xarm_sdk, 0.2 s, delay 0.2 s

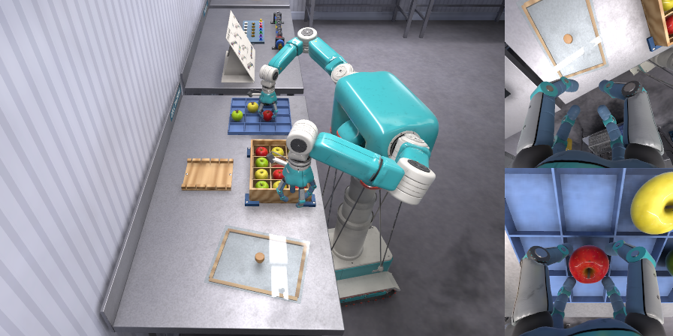R 357 -413 47, 1 0 -100, -84 -54 0, 61, tips 0 -37 123, 37 0 123, 0 37 123, -37 0 123. L 467 386 295, 0 0 -100, 0 -100 0, 42, tips 0 28 123, 28 0 123, 0 -28 123, -28 0 123. Base. Camera 730 1081 1067, -14 -73 -67, -98 20 0
right.set_servo_cartesian([357.3, -412.9, 46.6, -179.8, -0.3, -57.0])
right.set_gripper_position(412)
right.move_thumb(0.0, -37.2, 123.3)
right.move_index(37.1, 0.0, 122.9)
right.move_middle(0.0, 37.3, 123.2)
right.move_ring(-37.3, 0.0, 123.1)
left.set_servo_cartesian([466.9, 385.6, 295.4, 179.9, -0.1, 0.2])
left.set_gripper_position(282)
left.move_thumb(0.0, 27.7, 123.2)
left.move_index(27.6, 0.0, 123.0)
left.move_middle(0.0, -27.6, 123.0)
left.move_ring(-27.6, 0.0, 123.0)
base.move(0.0, 0.0, 0.0)

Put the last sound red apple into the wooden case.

right.set_servo_cartesian([357.9, -413.1, 44.7, -179.8, -0.4, -57.0])
right.set_gripper_position(328)
right.move_thumb(0.0, -29.2, 123.3)
right.move_index(29.1, 0.0, 122.9)
right.move_middle(0.0, 29.3, 123.2)
right.move_ring(-29.3, 0.0, 123.1)
left.set_gripper_position(283)
left.move_thumb(0.0, 27.3, 123.2)
left.move_index(27.8, 0.0, 123.5)
left.move_middle(0.0, -28.1, 123.5)
left.move_ring(-27.8, 0.0, 123.5)
base.move(0.2, 0.0, 0.0)
